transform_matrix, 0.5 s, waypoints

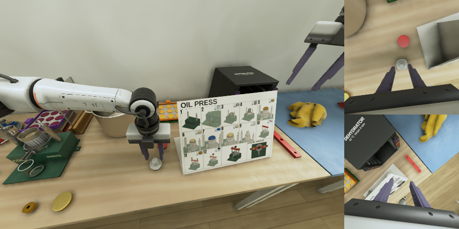R 524 -452 318, 0 0 -100, -68 -74 0, 58. L 387 71 74, 0 0 -100, 2 -100 0, 46. Base. Head 0 41. Camera 154 0 500, 75 0 -66, 0 -100 0
right matrix: 0.736 -0.677 0.002 0.524 -0.677 -0.736 0.002 -0.452 0.000 -0.003 -1.000 0.318; gripper: 0.058
left matrix: 1.000 0.016 -0.002 0.387 0.016 -1.000 0.002 0.071 -0.002 -0.002 -1.000 0.074; gripper: 0.046
base: 0.000 0.000 0.000
head: 0.001 0.722

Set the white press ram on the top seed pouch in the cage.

right matrix: 0.736 -0.677 0.002 0.524 -0.677 -0.736 0.002 -0.452 0.000 -0.003 -1.000 0.317
left matrix: 1.000 0.016 -0.001 0.386 0.016 -1.000 0.002 0.072 -0.001 -0.002 -1.000 0.039
